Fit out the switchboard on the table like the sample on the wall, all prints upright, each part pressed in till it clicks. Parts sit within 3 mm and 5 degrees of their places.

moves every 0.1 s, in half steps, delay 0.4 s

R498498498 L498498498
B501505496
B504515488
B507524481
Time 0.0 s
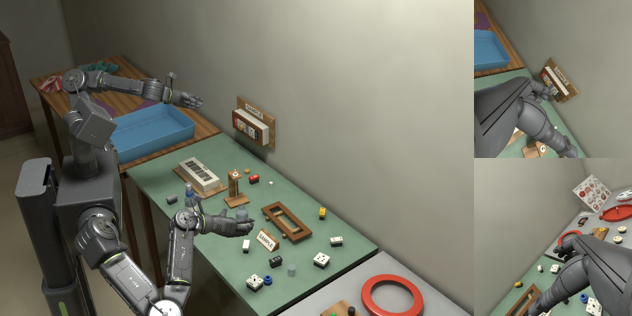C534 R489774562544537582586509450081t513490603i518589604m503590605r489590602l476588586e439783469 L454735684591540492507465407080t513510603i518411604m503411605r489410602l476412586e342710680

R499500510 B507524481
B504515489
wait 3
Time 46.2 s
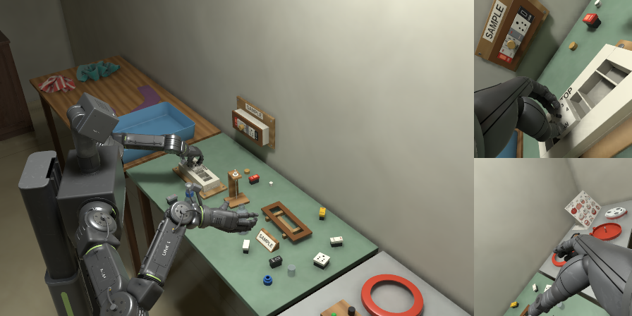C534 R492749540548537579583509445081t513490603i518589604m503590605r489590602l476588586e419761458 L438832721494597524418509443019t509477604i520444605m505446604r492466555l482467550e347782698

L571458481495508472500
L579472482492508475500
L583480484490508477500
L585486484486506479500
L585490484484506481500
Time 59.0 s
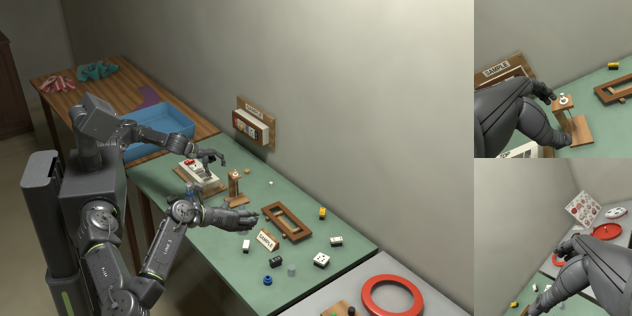C534 R492749540548537579583509445081t513490603i518589604m503590605r489590602l476588586e419761457 L467801665536592487425520436057t512495605i520426605m505425605r492466555l482467550e375779704

L531494447498502500500e584414496
L535494442498504500500e587416486
L538494438e594420473
L549496425500504502500e606428458
Re500498500 L560496408500506502500e617438439
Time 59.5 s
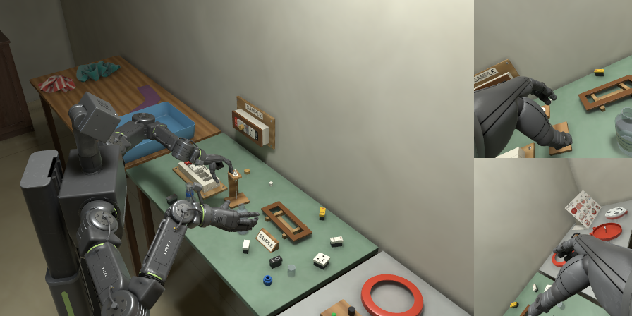C534 R492749540548537579583509445081t513490603i518589604m503590605r489590602l476588586e419761457 L474800653536592485425520437057t512495605i520426605m505425605r492466555l482467550e391770704

L566496393498508502500e617440424
L570498389496508502500e612438409
L570498389496510504500e599442402
L570498389496510504500e587466401
L570498389496512504500e575486402
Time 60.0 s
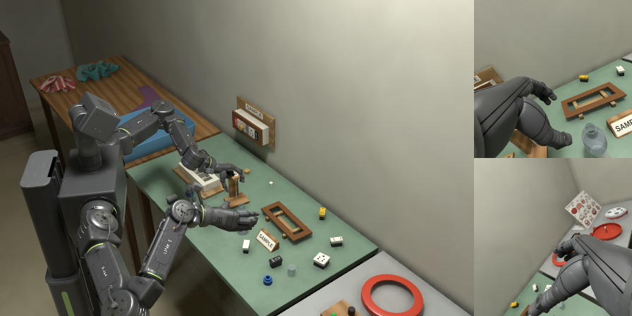C534 R492749540548537579583509445081t513490603i518589604m503590605r489590602l476588586e419761457 L486799636535592484422519440057t512495605i520426605m505425605r492466555l482467550e413754697

L572502389494512505500e567506403
L570514391494514505500e557516406
L568526393492516505500e551528405
L563546402493516507500e543542407
L558566410493516507500e536554410
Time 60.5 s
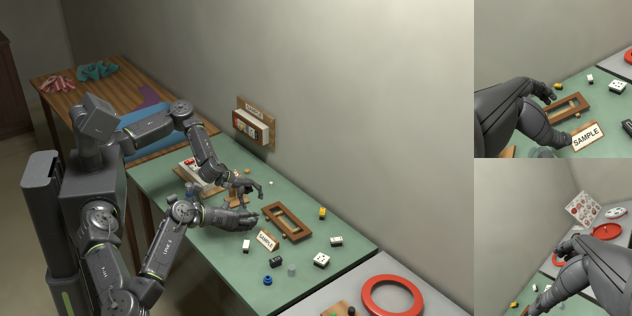C534 R492749540548537579583509445081t513490603i518589604m503590605r489590602l476588586e419761457 L502799610530593479417515445057t512495605i520426605m505425605r492466555l482467550e435743675

L545586429494512505500e525564421
L533598449e517568430
L519594470
L507582485
L500560496
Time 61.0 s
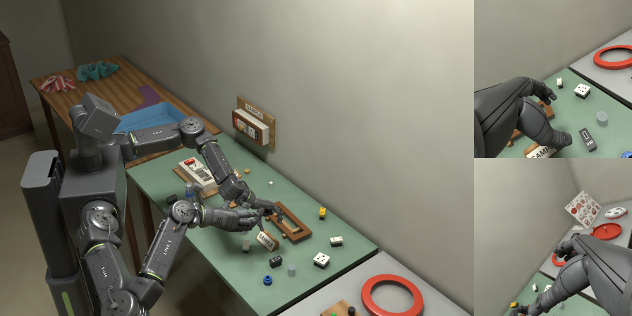C534 R492749540548537579583509445081t513490603i518589604m503590605r489590602l476588586e419761457 L518811586522594472411507455057t512495605i520426605m505425605r492466555l482467550e448752650

L496540500
L498522502
L498514502
L498508502
hold
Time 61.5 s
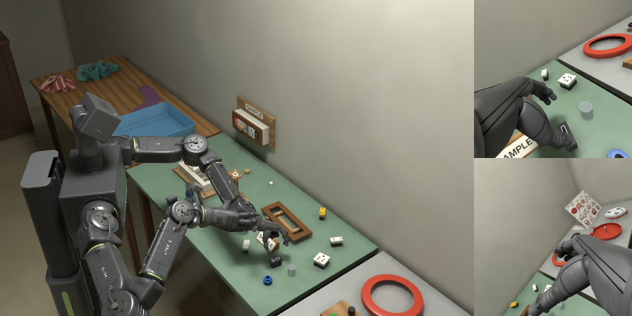C534 R492749540548537579583509445081t513490603i518589604m503590605r489590602l476588586e419761457 L521827581521593471410507456057t512495605i520426605m505425605r492466555l482467550e449762643

hold
hold
hold
hold
hold
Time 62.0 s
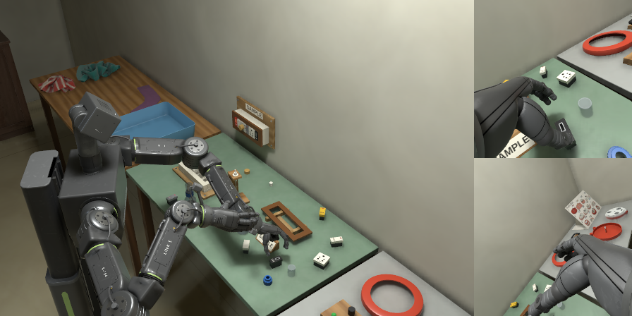C534 R492749540548537579583509445081t513490603i518589604m503590605r489590602l476588586e419761457 L521830581521593471410507456057t512495605i520426605m505425605r492466555l482467550e448764642

L496498504
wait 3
L498512502
L496526502500498500500
L496540502
L496546500500498498500t500498500i500502500m500502500e496526484
L496542500t500495500i500503500m500503500e498522482
L496530502t500499500i500502500m500502500
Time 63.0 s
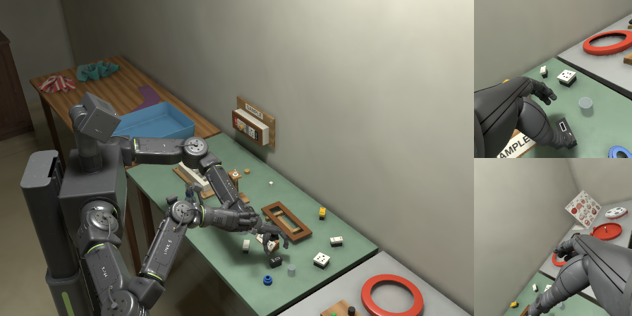C534 R492749540548537579583509445081t513490603i518589604m503590605r489590602l476588586e419761457 L521831582521593471410507456057t512495605i520426605m505425605r492466555l482467550e448766642

L496522502500498500500t500496500i500505500m500505500
L496516502t500496500i500505500m500505500
L498510500i500505500m500505500
L498506502t500496500i500505500m500505500
Lt500496500i500505500m500505500
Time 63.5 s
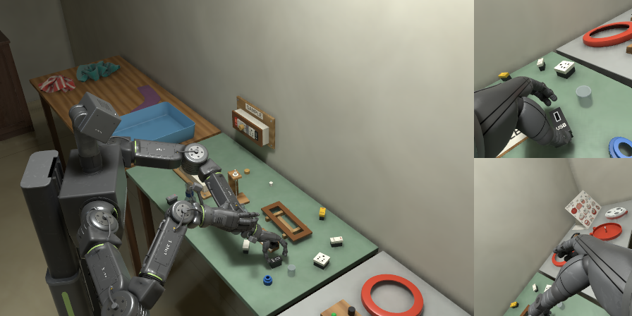C534 R492749540548537579583509445081t513490603i518589604m503590605r489590602l476588586e419761457 L520839582522593471411507455052t513492605i520428605m505428605r492466555l482467550e448770640

L498500502t500501500i499500500m500505500
Lt500493499i499503499m500503499r500500499l500500499
Lt501483497i499507499m500506498r500500497l500500498
Lt501475495i499511498m500509497l501500498
L498494500t501477495l501500498
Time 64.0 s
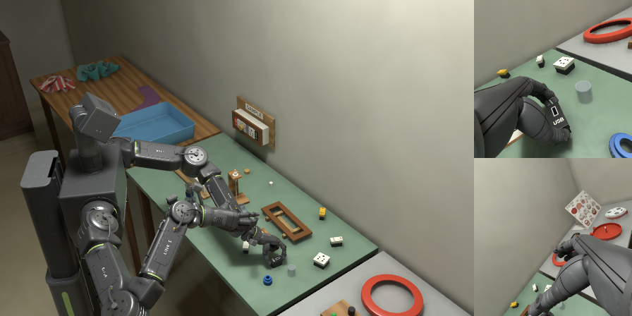C534 R492749540548537579583509445081t513490603i518589604m503590605r489590602l476588586e419761457 L520842582522593471411507454042t513489605i520434605m505434605r492466555l482467550e447772639

L496472502t501477495i499513498m500512497r500500498l501499498
L496444504r500500498
L493410511r500500498l500500498e503444536
L486388521e504426544
L476380538t502476495m499511497r500500498l500500498
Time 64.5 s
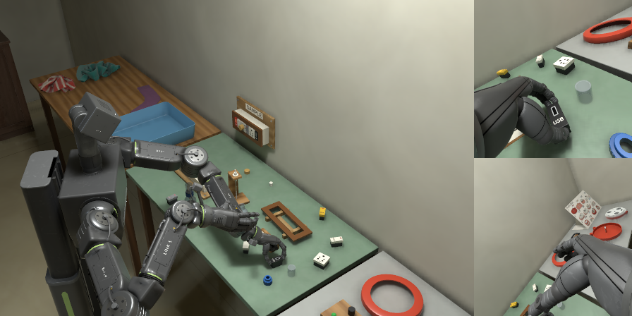C534 R492749540548537579583509445081t513490603i518589604m503590605r489590602l476588586e419761457 L520842582522593471411507454040t513487604i519435605m505435605r492466553l483467548e447772639

L465386558500498500500
L455402577
L447418593500496502500r499499498l500499499e463442598
L440440606e452452603
L434458613500496502500e440462606
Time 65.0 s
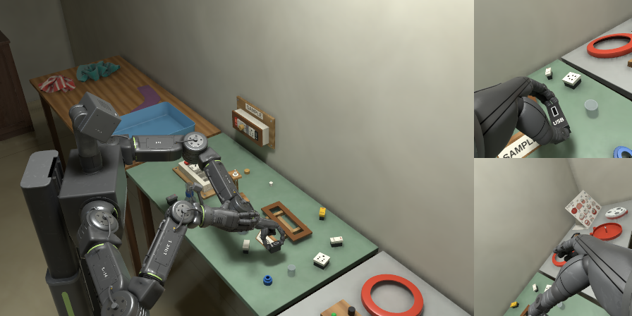C534 R492749540548537579583509445081t513490603i518589604m503590605r489590602l476588586e419760457 L518823585523593471411508454039t512488604i520436605m505436605r492466550l482467545e448759648

L431474617e428478609
L429482619500496500500r500499499l500499499e421488602
L429488619500496500500e413494597
L431490619500496502500e401498596
L431490619500496502500e394502586
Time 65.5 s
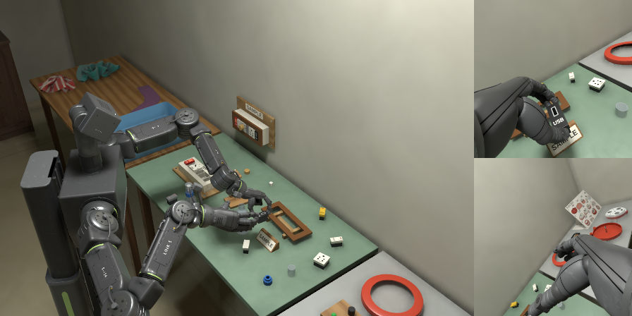C534 R492749540548537579583509445081t513490603i518589604m503590605r489590602l476588586e419761457 L507806606523593472413508452039t512488604i519435605m505436605r491465548l482466544e439747670

L431490619500496502500e385504579
L429490621500496502500e372508572
L429492619500496502500e369514561
L429492619500496500500
L431490619500496500500
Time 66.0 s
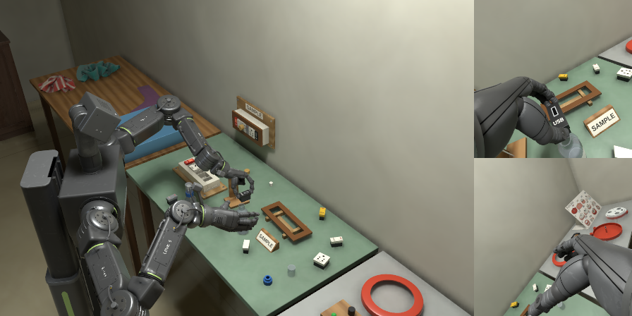C534 R492749540548537579583509445081t513490603i518589604m503590605r489590602l476588586e419760457 L492803632524593472414508450039t512488604i519435605m505436605r491464547l482465543e418746693

L431490619500496500500
L431492617500496500500
L431496617500496500500
L431506615500494502500
L432520613e394538482
